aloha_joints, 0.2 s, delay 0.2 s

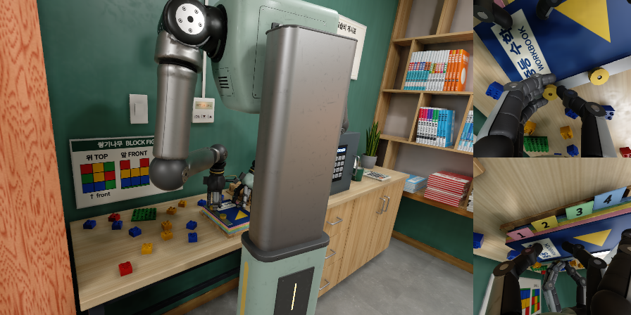R joints 25 45 -73 100 -40 -18 -62, 325 -74 58, -1 53 -85, -100 4 4, 31, tips 0 -25 145, 23 103 129, 0 24 147, -23 103 129. L joints -10 10 -38 104 -14 -88 36, 312 36 64, 4 0 -100, -96 29 -4, 17, tips 0 15 144, 23 -4 142, 0 -19 146, -23 -13 145. Torso joints 917. Base. Camera -562 388 534, 86 -43 -26, -43 -90 7
[-0.168, 0.177, -0.666, 1.815, -0.240, -1.534, 0.631, 0.13, 0.000, 0.015, 0.144, 0.023, -0.004, 0.142, 0.000, -0.019, 0.146, -0.023, -0.013, 0.145, 0.430, 0.781, -1.274, 1.751, -0.705, -0.315, -1.087, 0.25, 0.000, -0.025, 0.145, 0.023, 0.103, 0.129, 0.000, 0.024, 0.147, -0.023, 0.103, 0.129, 0.917, 0.000, 0.000, 0.000]

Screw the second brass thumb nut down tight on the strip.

[-0.193, 0.084, -0.448, 1.789, -0.766, -1.537, -0.038, 0.01, 0.000, -0.005, 0.134, 0.023, -0.004, 0.142, 0.000, -0.003, 0.141, -0.023, -0.004, 0.142, 0.433, 0.772, -1.276, 1.733, -0.717, -0.308, -1.083, 0.27, 0.000, -0.028, 0.146, 0.023, 0.103, 0.129, 0.000, 0.023, 0.147, -0.023, 0.103, 0.129, 0.917, 0.000, 0.000, 0.000]
